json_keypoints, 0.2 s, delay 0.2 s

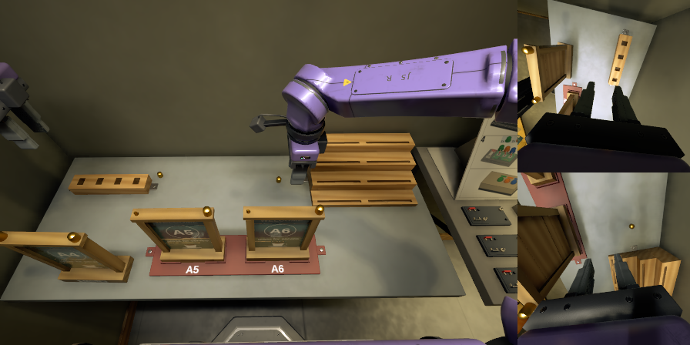R 459 -92 187, 0 0 -100, 100 -1 0, 38. L 471 428 302, 0 1 -100, 100 -1 0, 34. Head -1 54. Camera 122 -1 656, 58 -1 -81, -2 -100 0
{"right": {"points": [459.9, -91.5, 307.4, 430.3, -91.8, 187.5, 488.3, -92.3, 187.2]}, "left": {"points": [470.5, 427.4, 421.9, 498.0, 428.0, 302.1, 444.2, 428.3, 301.8]}, "head": [-0.016, 0.951]}

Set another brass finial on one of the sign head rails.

{"right": {"points": [533.8, -76.1, 203.9, 505.4, -75.9, 83.7, 563.4, -76.4, 84.0]}, "left": {"points": [470.7, 427.5, 421.8, 498.1, 428.0, 301.9, 444.3, 428.3, 301.7]}}
